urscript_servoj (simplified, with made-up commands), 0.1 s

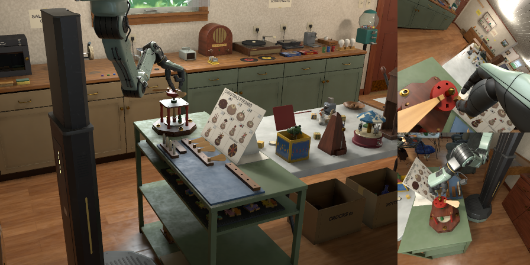R joints -50 31 85 -36 -92 38, 586 412 1065, 8 -17 -98, 100 -1 8, 9, tips 20 36 149, 21 76 150, 8 52 85, -13 48 78. Torso joints 786. Base. Camera -529 -1707 1772, 47 79 -38, 86 -51 1
servoj([-0.8675, 0.5406, 1.4784, -0.6368, -1.6014, 0.6718])
rq_move(235)
set_thumb([0.020, 0.036, 0.149])
set_index([0.021, 0.076, 0.150])
set_middle([0.008, 0.052, 0.085])
set_ring([-0.013, 0.048, 0.078])
set_torso([0.786])
set_base([0.000, 0.000, 0.0000])

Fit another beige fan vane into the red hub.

servoj([-0.8475, 0.5003, 1.5724, -0.6095, -1.6046, 0.5856])
rq_move(232)
set_thumb([0.020, 0.035, 0.149])
set_index([0.021, 0.077, 0.150])
set_middle([0.008, 0.052, 0.088])
set_ring([-0.013, 0.048, 0.079])
set_base([0.000, 0.000, 0.0001])
